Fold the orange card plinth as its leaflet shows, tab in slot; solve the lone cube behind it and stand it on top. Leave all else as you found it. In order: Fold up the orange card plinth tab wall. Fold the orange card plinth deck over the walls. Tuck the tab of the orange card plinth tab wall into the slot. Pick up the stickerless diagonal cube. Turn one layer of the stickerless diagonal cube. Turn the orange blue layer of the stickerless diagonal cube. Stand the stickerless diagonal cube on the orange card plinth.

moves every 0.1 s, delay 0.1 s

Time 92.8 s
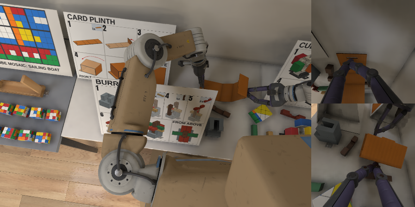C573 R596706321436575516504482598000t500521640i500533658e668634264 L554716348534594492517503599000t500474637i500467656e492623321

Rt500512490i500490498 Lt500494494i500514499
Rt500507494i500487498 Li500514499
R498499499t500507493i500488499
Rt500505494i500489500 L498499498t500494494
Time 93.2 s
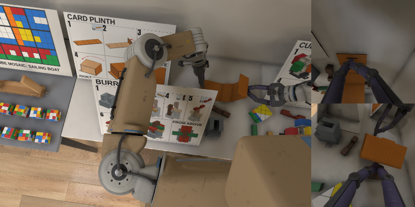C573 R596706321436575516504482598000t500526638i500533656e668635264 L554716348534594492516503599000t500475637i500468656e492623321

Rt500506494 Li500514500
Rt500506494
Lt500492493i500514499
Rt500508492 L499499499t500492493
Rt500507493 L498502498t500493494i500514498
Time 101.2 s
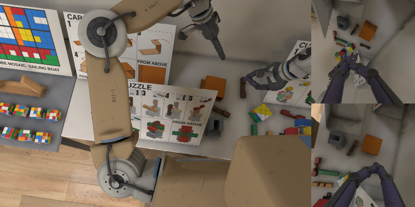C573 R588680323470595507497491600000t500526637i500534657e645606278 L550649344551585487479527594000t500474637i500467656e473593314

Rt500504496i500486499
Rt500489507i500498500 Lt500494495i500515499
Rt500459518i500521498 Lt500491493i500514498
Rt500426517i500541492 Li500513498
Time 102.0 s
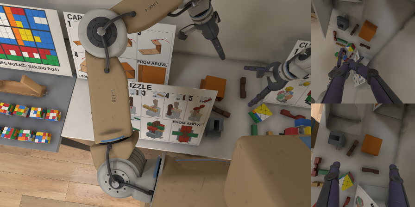C573 R588680323470595507497491600126t500428649i500577647e645606278 L550649344551585487479527594000t500474637i500468656e473593314

Ri500499499 Lt500494495
Ri500499500 Lt500495495i500509500
Rt500500499i500499500 Lt500509505i500498500
Rt500501500i500499500 Lt500539517i500477498
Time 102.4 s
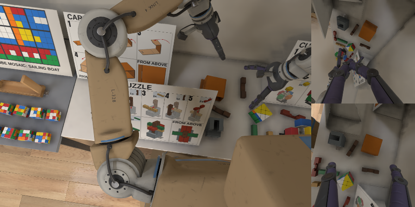C573 R588680323470595507497491600126t500423646i500576647e645606278 L550649344551585487479527594000t500475637i500467656e473593314

Rt500501500 Lt500571519i500460492
Rt500501500 Lt500591501i500459488
Li500474491
Lt500532490i500489495
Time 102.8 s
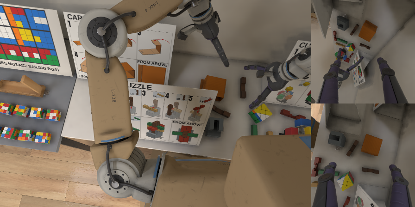C573 R588680323470595507497491600126t500425646i500575647e645606278 L550649344551585487479527594115t500560653i500429649e473593314

Rt500501500i500499500
Lt500501500i500501500
R503500497500499499500t500508500i500491500 L500496497501501498500t500491500i500509500
R511505492500494496500t500512500i500488500e502496498 L501488493503504493500t500487500i500513500
R521510485500488493500t500511499i500489499 L501478488505507487500t500489499
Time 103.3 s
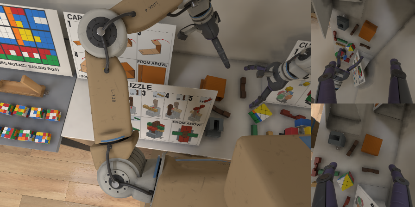C573 R588680323470595507497491600126t500428647i500571647e645606278 L550649344552584487480527594126t500575647i500426647e472593314

R531515478500483489500t500508499i500490499 L502467482508511480500t500492499i500509499
R538519474500479486500t500506500i500489500 L503460478510514476500t500494500i500511500
R541520473500478485500t500505500i500488500 L503458478510515474500t500494500i500512500
R538520475500480486500t500506500i500490500 L503460480509515475500t500494500i500512500
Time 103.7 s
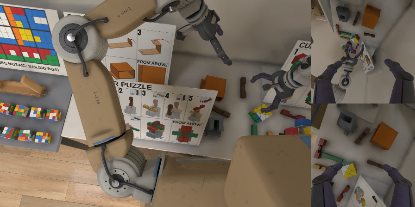C573 R600686315483599502474493596099t500441646i500556647e649605276 L552637338570571487499519598103t500561646i500441646e458597312

R531521479500484489500t500507500i500495500 L503466482508513478500t500493500i500505500
R522521485500488492500t500508500i500497500e502504500 L504472485506510482500t500493500i500505500
R511519492t500498500i500496500 L503479488504508487500t500493500
R504515497500498498500t500504500i500485499 L502485492503506491500t500501500i500507500
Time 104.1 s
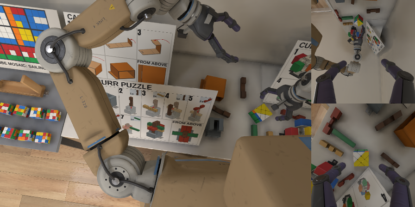C573 R613695307498600500451499587081t500450646i500547647e652606274 L553622331585549481520504598085t500552646i500451646e448604311

Rt500503500i500499500 L501492496i500501500
R500502499t500505500i500504500 L501496497500501498500t500498500
Lt500497500i500500501
R500499498 Lt500490500i500513499
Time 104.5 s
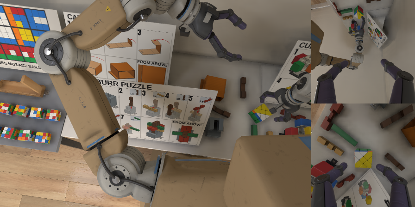C573 R614700307500600500449500586073t500453646i500542647e652608275 L554618329588543477525500597081t500552646i500454646e447606311

R500501498t500504500i500495500 Lt500498500i500503500
R500510499i500495500 Lt500499500i500497500
R500519499500499500500t500503500i500495500
R500523499
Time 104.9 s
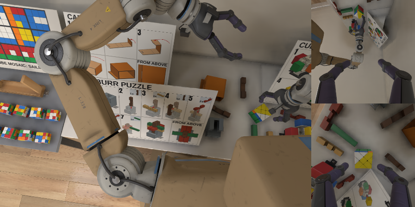C573 R614701307500600500449500586069t500456646i500542647e652609275 L554618329588542477525500597071t500546646i500458647e447606311

R500522499500499500500t500502500i500497500
R500518500t500501500i500499500
R500511499t500502500i500497500
R500505499t500502500i500501500
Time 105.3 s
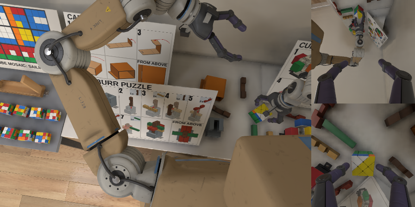C573 R614711307500600500448501586065t500458646i500539647e651615277 L554618329588542477525500597075t500546646i500455647e447606311

Ri500501500
Ri500501500
R501498498500499500500t500505500i500495500 L500499499
hold
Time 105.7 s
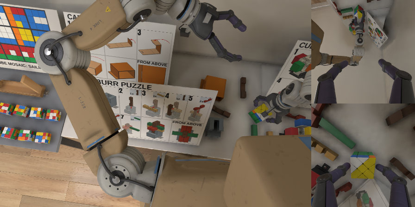C573 R614712307500600500448500586063t500460646i500539647e650616278 L554618329588542477525500597075t500546646i500455647e447606311

Rt500505500i500495500
R500499499t500505500i500495500
Rt500502500i500497500
hold
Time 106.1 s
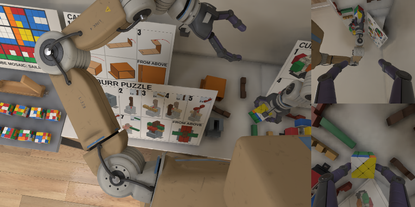C573 R614712307500600500448500585054t500465646i500535647e650616277 L553618329588542477525500597075t500546646i500455647e447606311

hold
hold
R500493499
R500487499
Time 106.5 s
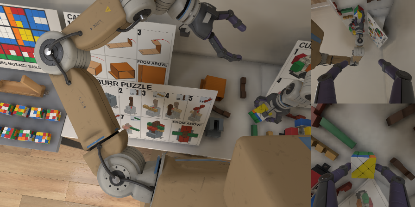C573 R614712307500600500448500585054t500464646i500535647e650616278 L553618330588542477525500597075t500546646i500455647e447606311

R501480499
R501475499
R500474498e501483496
R500478499e499484497
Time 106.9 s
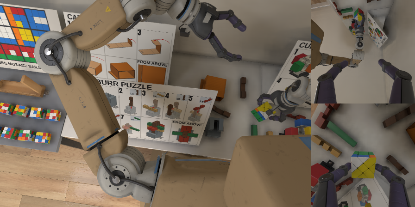C573 R614704307500600500447500585054t500464646i500535647e651612276 L554618329588542477525500597075t500546646i500455647e447606311

R500486499
hold
hold
hold
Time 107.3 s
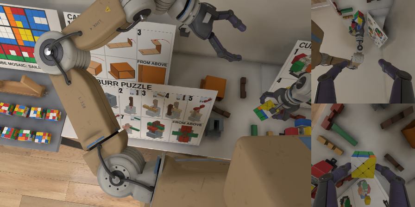C573 R614699307500600500448500585054t500464646i500535647e651607275 L553618329588542477525500597075t500546646i500455647e447606311

hold
hold
hold
hold
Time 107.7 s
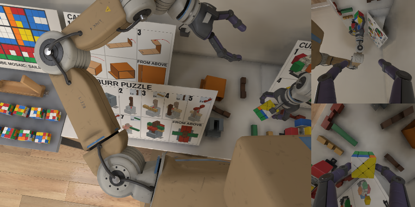C573 R614700307500600500448500585054t500464646i500535647e651608275 L553618329588542477525500597075t500546646i500455647e447606311

hold
hold
hold
hold
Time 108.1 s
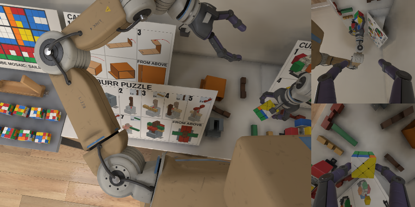C573 R614700307500600500448500585054t500464646i500535647e651608275 L553618329588542477525500597075t500546646i500455647e447606311

hold
hold
hold
hold
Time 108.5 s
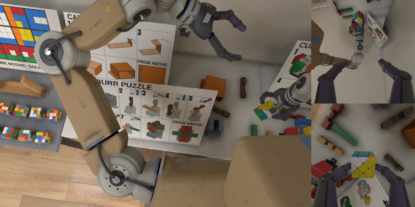C573 R614700307500600500448500585054t500464646i500535647e651608275 L553618329588542477525500597075t500546646i500455647e447606311

hold
hold
hold
hold
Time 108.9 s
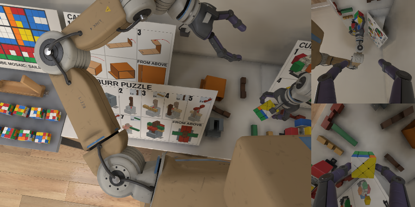C573 R614700307500600500448500585054t500464646i500535647e651608275 L553618329588542477525500597075t500546646i500455647e447606311

hold
hold
hold
hold
